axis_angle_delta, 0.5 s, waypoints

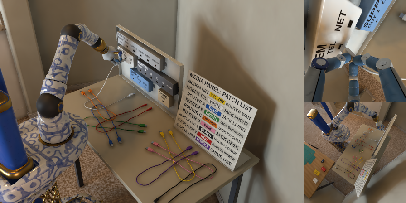R 712 230 967, 63 -5 -77, -74 25 -62, 5, tips 0 -18 147, 7 0 142, -7 0 142. Base. Camera -569 -1078 2030, 62 50 -60, 63 -78 0

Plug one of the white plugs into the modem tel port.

position: 1.3 -0.3 0.2; rotation: 0.89 -0.39 0.24 0.1; gripper: 0.7; thumb: 0.0 0.1 0.0; index: -1.5 -0.3 -0.9; middle: 1.5 -0.3 -0.9
base: 0.0 0.0 0.0
